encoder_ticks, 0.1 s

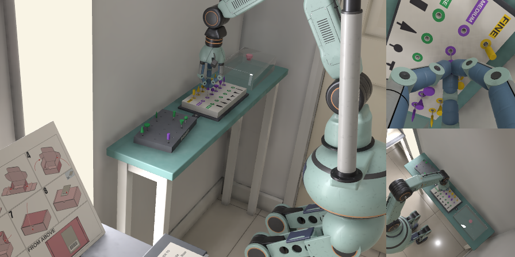R joints 2 14 104 1 50 -3, 449 -11 85, 1 0 -100, 100 2 1, 0, tips 0 -7 146, 7 4 146, -8 4 146. Torso joints 157. Base. Camera -288 1576 872, 39 -78 -49, -87 -48 9
2065,2207,3231,2055,2622,2015,0,0,-7,146,7,4,146,-8,4,146,157,0,0,2048

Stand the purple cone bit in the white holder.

2065,2207,3233,2054,2620,2016,0,0,-5,145,3,3,144,-3,3,143,157,0,0,2048
